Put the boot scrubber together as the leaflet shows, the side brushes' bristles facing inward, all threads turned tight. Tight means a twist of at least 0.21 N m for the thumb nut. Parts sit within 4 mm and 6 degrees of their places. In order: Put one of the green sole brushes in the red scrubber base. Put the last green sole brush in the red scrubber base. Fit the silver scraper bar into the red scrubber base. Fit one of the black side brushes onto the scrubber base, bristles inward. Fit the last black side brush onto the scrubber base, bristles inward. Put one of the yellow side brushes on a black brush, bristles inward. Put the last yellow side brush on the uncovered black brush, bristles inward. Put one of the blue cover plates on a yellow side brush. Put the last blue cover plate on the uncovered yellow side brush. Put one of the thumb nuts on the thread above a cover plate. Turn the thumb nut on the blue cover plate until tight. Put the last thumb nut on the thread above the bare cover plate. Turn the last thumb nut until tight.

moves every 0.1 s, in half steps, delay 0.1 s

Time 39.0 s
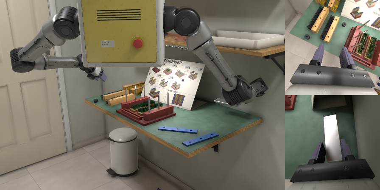C518 R621639628450564558568488572045e598597535 L437611664543568559582498443042e355565586

R400448506519482475500 L574480479486534504500
R400448508519480475500 L574482477484534504500e532488552
R400448508520480473500 L574480477484534504500e538488555
R400448508521482475500 L574480479485532506500
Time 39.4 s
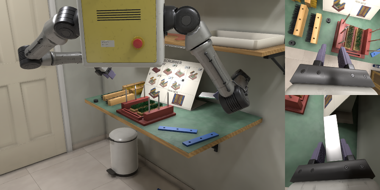C518 R600628629455566560554466577045e592601525 L453607659554575539565493425036e361563596

R400454506523482478500 L574480479487532506500
R404460506526480482500 L574480477487534506500
R406466505529478490500 L572480478485534508500
R412472507531476493500 L572480480485532508500
